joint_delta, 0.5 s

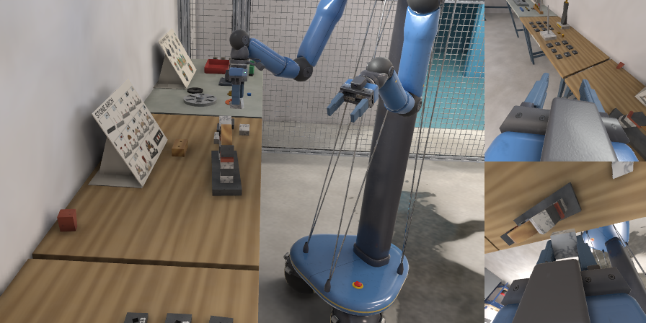R joints -1 19 103 13 -114 49, 549 -160 236, 12 21 -97, -65 -73 -24, 43. L joints 22 -8 136 0 -60 0, 511 390 366, 86 35 -37, 38 -93 0, 62. Torso joints 832. Base. Camera 1339 1346 796, -43 -79 -43, -88 46 3

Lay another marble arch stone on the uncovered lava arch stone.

R407639301518561957492 L501499501502500499500 B500500500
